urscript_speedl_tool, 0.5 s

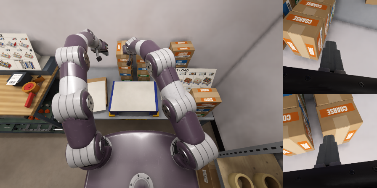R -89 543 685, -20 73 66, -98 -13 -15, 0. L -248 546 681, 16 85 50, -99 15 6, 0. Base. Head 0 58. Camera 943, 0 85 53, 100 0 0

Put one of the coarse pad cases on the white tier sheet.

speedl(in_tool([-0.001, -0.001, 0.001, 0.00, 0.00, 0.00]), a=5) # right
rq_move(255) # right
speedl(in_tool([-0.001, 0.000, 0.001, 0.00, 0.00, 0.00]), a=5) # left
rq_move(255) # left
set_base([0.209, -0.031, 0.003])
set_head([0.00, 0.00])
